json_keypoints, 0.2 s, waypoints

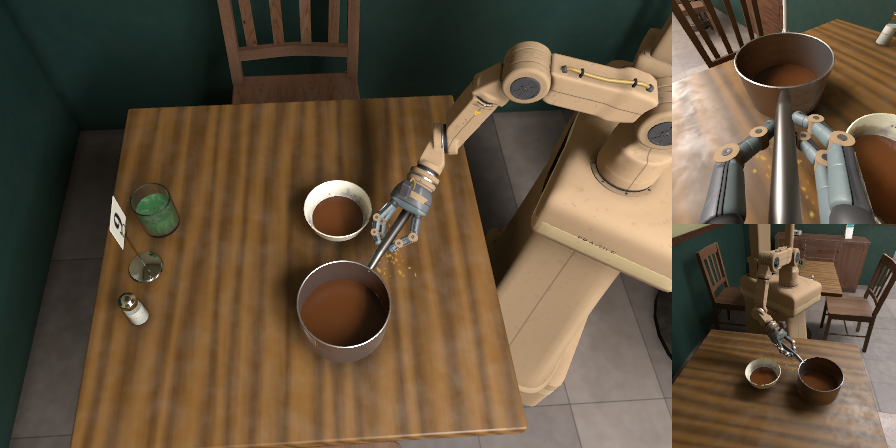R 352 -324 93, 88 -5 -47, -5 -100 1, 8, tips 0 -13 122, 10 14 123, -10 4 123. Camera 857 -145 1032, -45 -26 -86, -50 86 0
{"arm": {"points": [246.2, -317.8, 149.4, 352.6, -310.0, 92.7, 351.1, -338.0, 93.1], "thumb": [0.0, -13.2, 121.7], "index": [9.7, 14.2, 122.5], "middle": [-9.7, 4.3, 123.1]}}

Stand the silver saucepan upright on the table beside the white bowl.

{"arm": {"points": [246.9, -317.8, 150.3, 352.5, -313.8, 92.5, 351.4, -333.7, 92.6], "thumb": [0.0, -0.7, 116.2], "index": [9.7, 1.7, 117.0], "middle": [-9.7, -2.7, 119.6]}}
